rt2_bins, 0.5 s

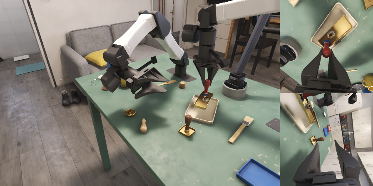R 357 -49 131, -37 90 -23, 0 25 97, 45. L 188 -1 110, -3 3 -100, 87 -50 -4, 21. Camera 713 426 450, -40 -76 -51, -87 49 -5

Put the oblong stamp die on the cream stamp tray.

0 128 128 128 128 128 128 102 126 124 122 134 127 135 217
